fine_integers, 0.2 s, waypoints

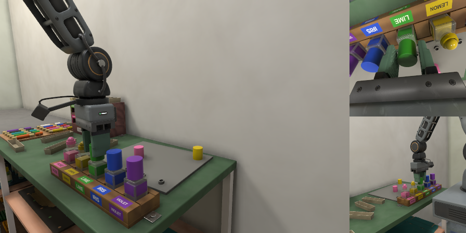R 376 2 98, 0 0 -100, 13 99 0, 37. Base. Camera 143 -418 250, 77 61 -18, 62 -78 -1
37645,185,9799,-2118,-31332,13,3660,0,0,0

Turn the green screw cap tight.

37628,159,9798,5041,-30997,17,3660,-1,0,0
